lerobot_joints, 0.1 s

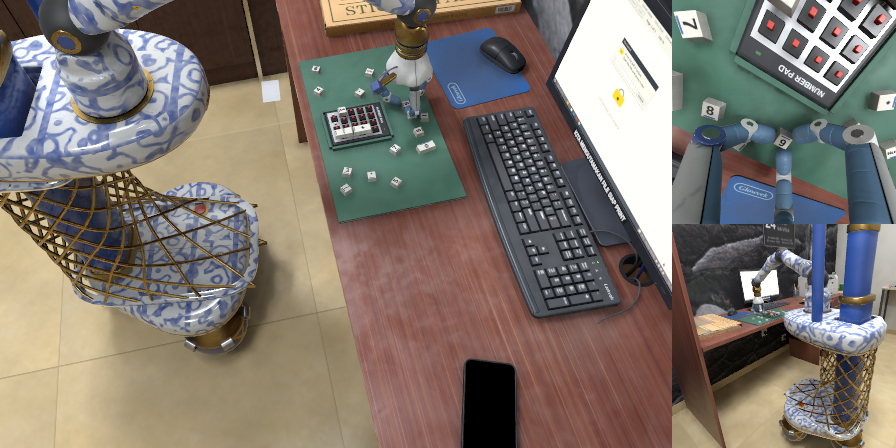R joints 7 60 16 71 -18 52 -87, 639 19 761, 0 -1 -100, -17 99 -1, 22, tips 0 -19 133, 17 9 133, -16 9 133. Torso joints 484. Base. Camera 484 -822 1672, -1 52 -85, 100 -5 -4
{"j1.pos": 6.6, "j2.pos": 59.7, "j3.pos": 15.5, "j4.pos": 70.5, "j5.pos": -17.6, "j6.pos": 52.4, "j7.pos": -87.5, "grip.pos": 15, "thumb_x.pos": 0.0, "thumb_y.pos": -19.1, "thumb_z.pos": 132.8, "index_x.pos": 16.6, "index_y.pos": 9.5, "index_z.pos": 132.7, "middle_x.pos": -16.3, "middle_y.pos": 9.0, "middle_z.pos": 132.8, "t1.pos": 484.2, "forward.pos": 0.0, "left.pos": 0.0, "turn_left.pos": 0.0}

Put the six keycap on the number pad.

{"j1.pos": 6.6, "j2.pos": 59.6, "j3.pos": 15.6, "j4.pos": 70.6, "j5.pos": -17.6, "j6.pos": 52.3, "j7.pos": -87.5, "grip.pos": 11, "thumb_x.pos": 0.0, "thumb_y.pos": -15.1, "thumb_z.pos": 132.8, "index_x.pos": 12.6, "index_y.pos": 8.0, "index_z.pos": 132.7, "middle_x.pos": -12.3, "middle_y.pos": 7.5, "middle_z.pos": 132.8, "t1.pos": 484.2, "forward.pos": 0.2, "left.pos": 0.0, "turn_left.pos": 0.0}
